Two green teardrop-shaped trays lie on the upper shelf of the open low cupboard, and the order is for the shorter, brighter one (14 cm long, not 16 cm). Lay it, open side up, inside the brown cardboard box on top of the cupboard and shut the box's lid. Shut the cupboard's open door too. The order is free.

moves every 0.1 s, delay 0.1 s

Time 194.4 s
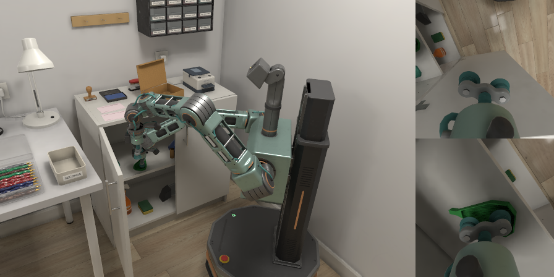C530 R416767647497593536508536407040e486685625 L433695554502600503502503400040e495622511

R495508503487512499500e499524509
R495509502488511500460e499524508
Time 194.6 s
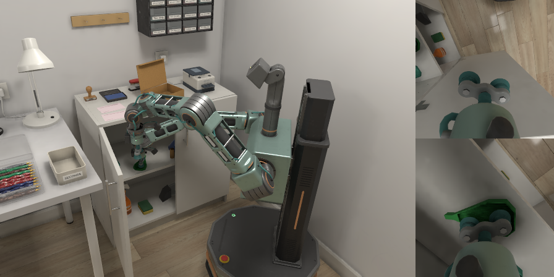C530 R416769647499596530502530404040e486687626 L433695554502600503502503400040e495622511

R497510502491508500500e501521507
R499511501494504500500e500517504
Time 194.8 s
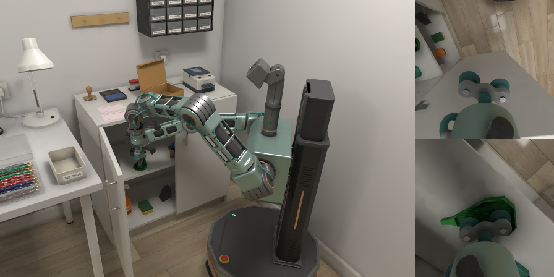C530 R415771648502598520494520402040e486695628 L433695554502600503502503400040e495622511

R499509500e501511502
R499507500
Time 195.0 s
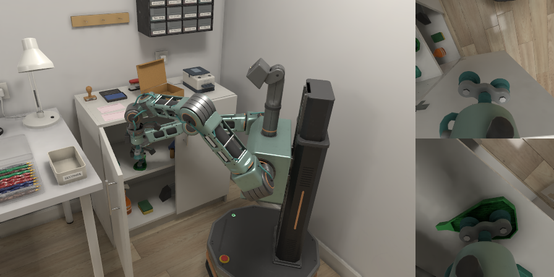C530 R414773648502598518492518402000e487697628 L433695554502600503502503400040e495622511

R500504500
hold
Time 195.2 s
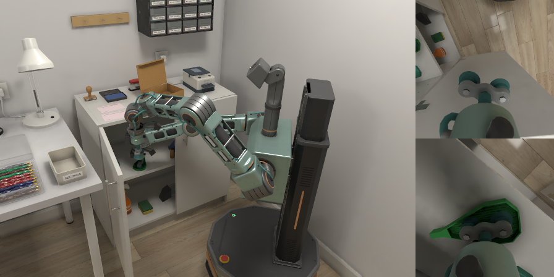C530 R414774648502598517493518402000e487698628 L433694554502600503502503400040e495622511

hold
hold
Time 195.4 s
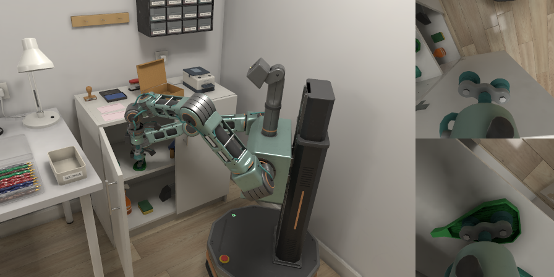C530 R414774648502598517493517402000e487698629 L433695554502600503502503400040e495622511

R501497499
R503491496
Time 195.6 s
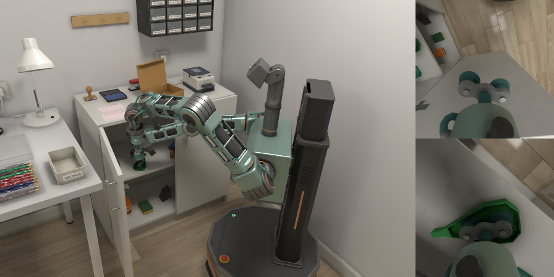C530 R414774648502598517493517402000e487698629 L433695554502600503502503400040e495622511

R507482491502501500500
R512474486504503500500
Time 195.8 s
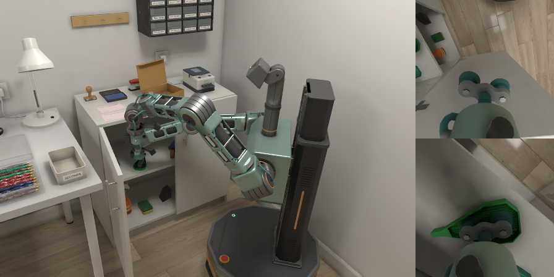C530 R415772647502598518492518402000e486695629 L433695554502600503502503400040e495622511

R518467480506505501500
R523463476509506501500
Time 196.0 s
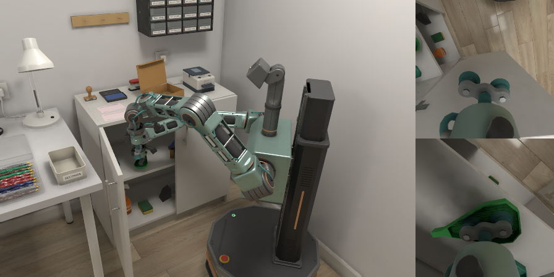C530 R418766643501598521490521403000e486687629 L433695554502600503502503400040e495622511

R526460474511507501500
R528460474511508501500
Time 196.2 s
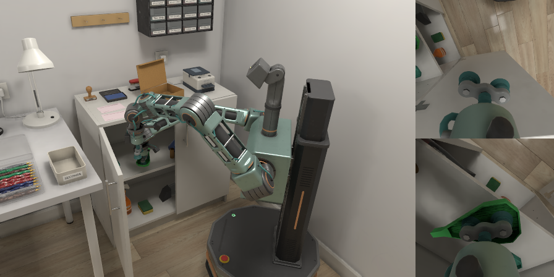C530 R423758638501596527485527405000e488676630 L433695554502600503502503400040e495622511

R528460473512509501500
R528460473512509501500
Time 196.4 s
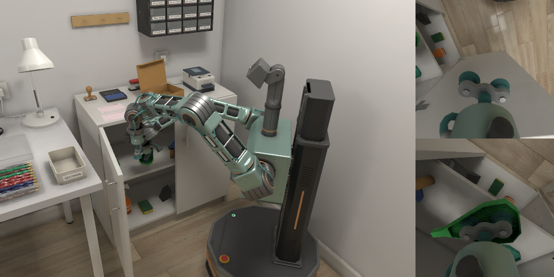C530 R430747631501593537478536409000e491663626 L433695554502600503502503400040e495622511

R527462474511509501500
R525465477510508501500e515471468
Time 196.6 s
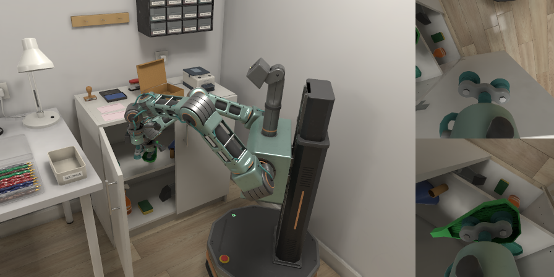C530 R436739625503590544472542414000e493656621 L433695554502600503502503400040e495622511

R519474482508506501500e513477467
R513483488506504500500
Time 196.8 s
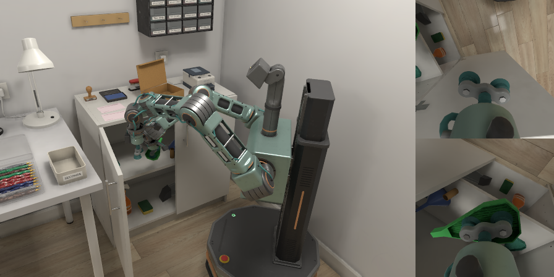C530 R440733621504587549468547418000e497651614 L433694554502600503502503400040e495622511

R506492495503503500500
hold
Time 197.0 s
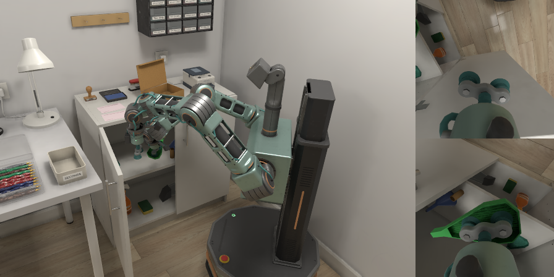C530 R442731620505586551466549420000e498649612 L433695554502600503502503400040e495622511

R500500500
hold
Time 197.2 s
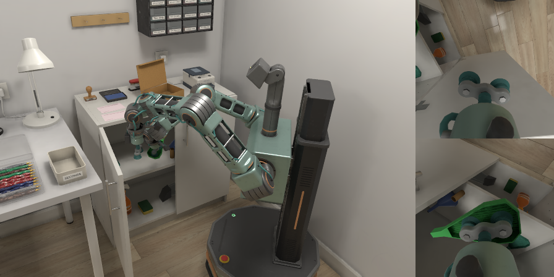C530 R442731620505586551465549420000e498649612 L433695554502600503502503400040e495622511

hold
R500496500501500500500e500497498 L500496500e500496500
R500490500e500490498 L500490500e500490500
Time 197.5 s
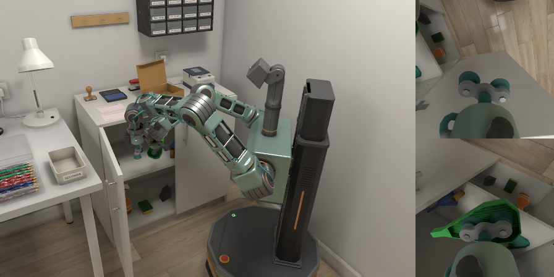C530 R442731620505586551466549420000e498649612 L433694554502600503502503400040e495622511

R500483500e500483499 L501483501e500483500
R500478500e500478499 L501478501e501479500
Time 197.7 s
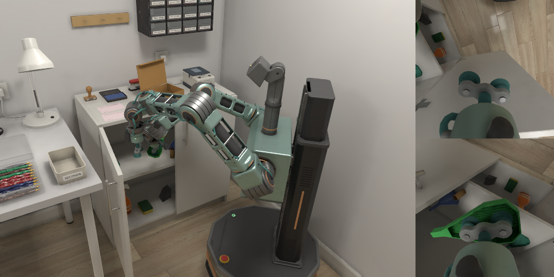C530 R442727620505586551466549420000e498645612 L433691554502600503502503400040e495618511

R500473500e502475499 L500473500e502476501
R500472500e502475499 L500472500e503476501
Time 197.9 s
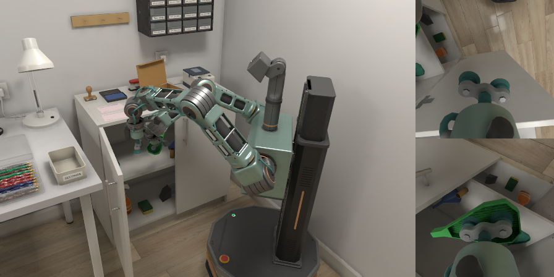C530 R442722620505586551465549420000e498640611 L433685554502600503502503400040e496613511

R501476500e501477499 L500475500e501478501
R500479501e500479499 L500479500e500479500
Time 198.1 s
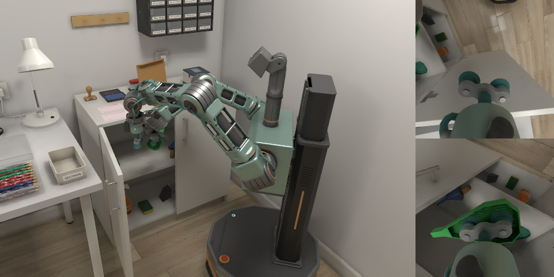C530 R442716620505586551465549420000e498635611 L433679554501600503502503400040e496608511

R500480501e500479499 L500480500e500479500
R500479500e500480500 L500479500e500479500
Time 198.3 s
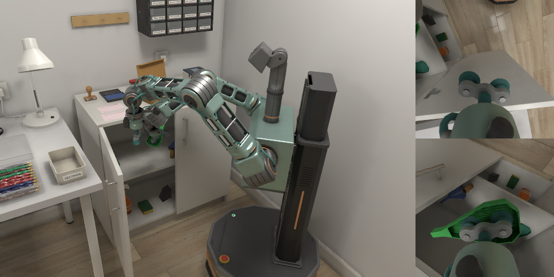C530 R442712620505586551465549420000e498631611 L433675554502600503502503400040e496603511

R500479500e500480500 L500479500e500479500
R500479500e500479499 L500479500e500479500
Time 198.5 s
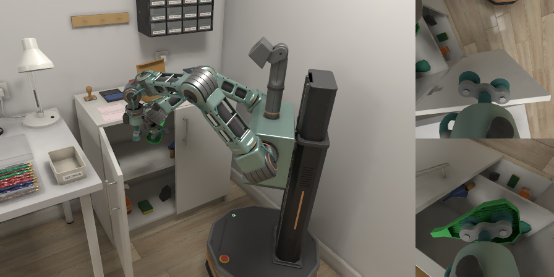C530 R442707620505586551465549420000e498626612 L433670554502600503502503400040e496599511

R500480500e500479499 L500480500e500479500
R500480500e500479499 L500480501e499479500
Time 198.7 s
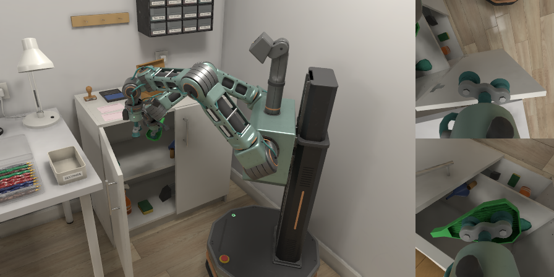C530 R442703620505586551466549420000e498622611 L433666554502600503502503400040e496594511

R500480500e499479500 L500480501e499479499
R500482500e498480501 L500482500e498479498
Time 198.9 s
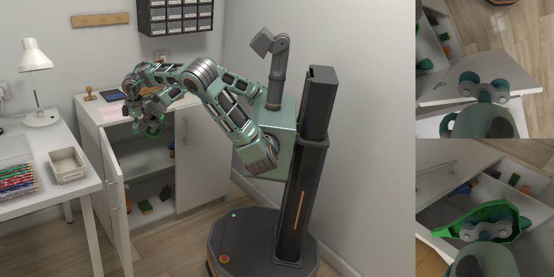C530 R442700620505586551465549420000e498620611 L433663554502600503502503400040e496592511

R500488500e498486500 L500488500e498485498
hold
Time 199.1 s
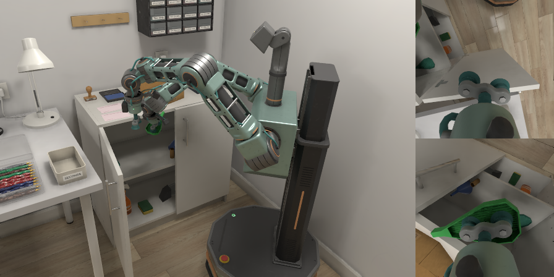C530 R442696620505586551466549420000e498615612 L433659554501600503502503400040e496587511

hold
hold
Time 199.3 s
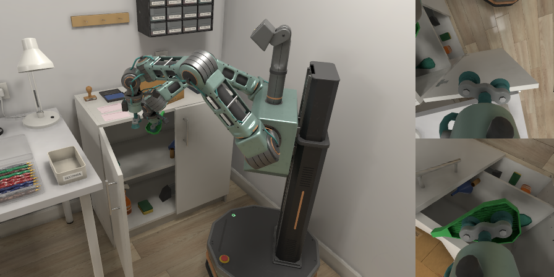C530 R442696620505586551466549420000e498614612 L433659554502600503502503400040e495586511

hold
hold
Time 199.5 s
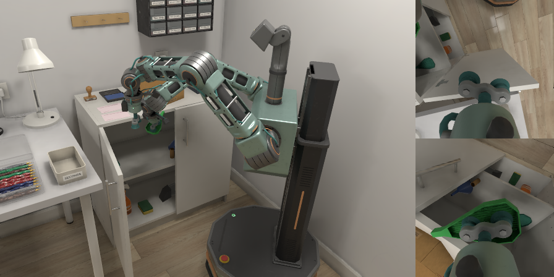C530 R442696620505586551466549420000e498614612 L433659554502600503502503400040e495586511

R500494505499501500500
R500487510498502500500
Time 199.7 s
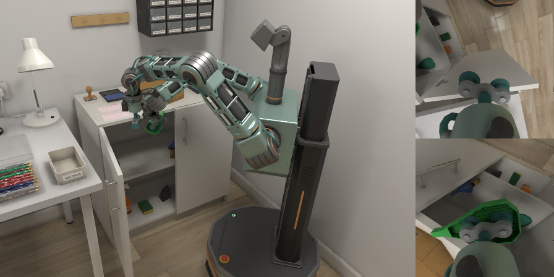C530 R442695620505586551465549420000e498613612 L433659554502600503502503400040e495586511

R500476519496504501500
R500467526494505501500
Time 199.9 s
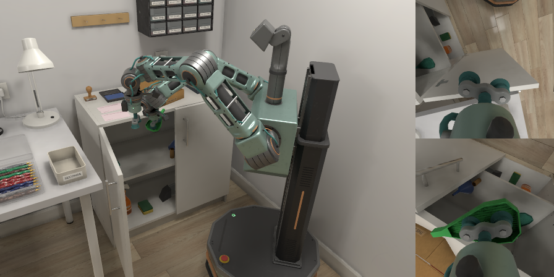C530 R442691624505587548463547420000e499610616 L433659554502600503502503400040e495586511

R500461531492506501500e516473522
R500459533492507501500
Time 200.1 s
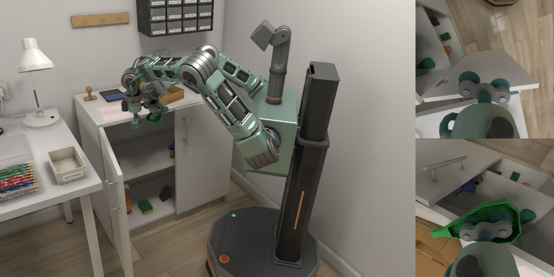C530 R442685629506590544460543419000e500607619 L433659554502600503502503400040e495586511

R500459534492507501500
R499462535492507501500
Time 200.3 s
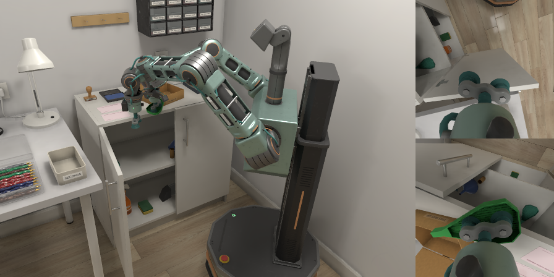C530 R442676636507592538456537418000e504602623 L433659554502600503502503400040e495586511

R499473539492507501500
R500485544492507502500
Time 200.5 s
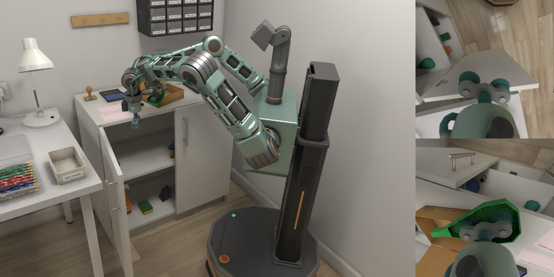C530 R442667645509595530450530419000e507598630 L433659554502600503502503400040e495586511

R500496549491507502500
R499503551491507502500
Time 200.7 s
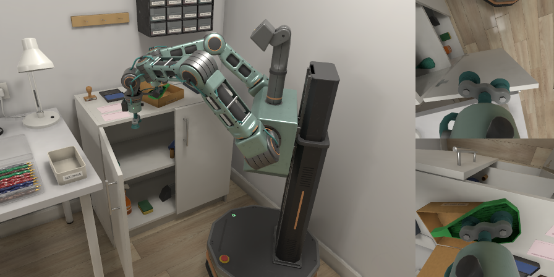C530 R442666655508597523446524419000e508598638 L433659554502600503502503400040e495586511

R499507550492508502500
R499507546493507501500
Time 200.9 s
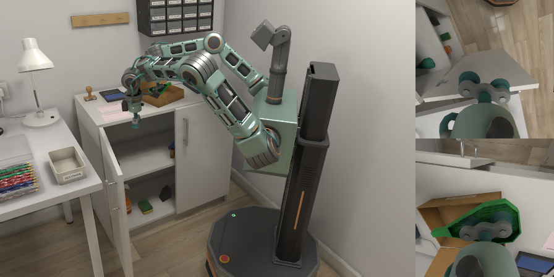C530 R441667666508598516441517421000e508600645 L433659554502600503502503400040e495586511

R500505535494505501500
R500503522496503501500
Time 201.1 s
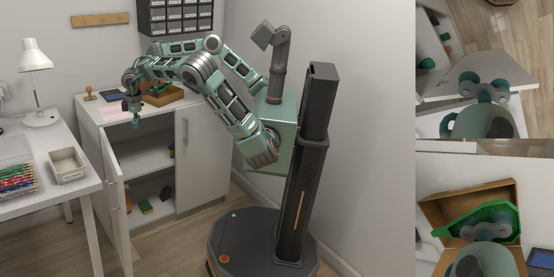C530 R441668673508599512438514423000e508602647 L433659554502600503502503400040e495586511

R500501511
hold
